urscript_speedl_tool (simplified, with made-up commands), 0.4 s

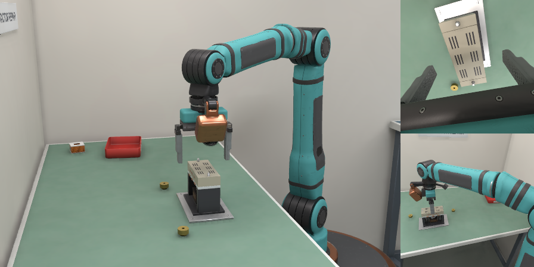R 7 363 1142, 0 100 0, 98 0 22, 110. Camera 1359, 0 26 97, 100 0 0

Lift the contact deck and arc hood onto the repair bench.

speedl(in_tool([0.001, -0.002, 0.067, 0.00, 0.00, 0.00]), a=5)
rq_move(79)
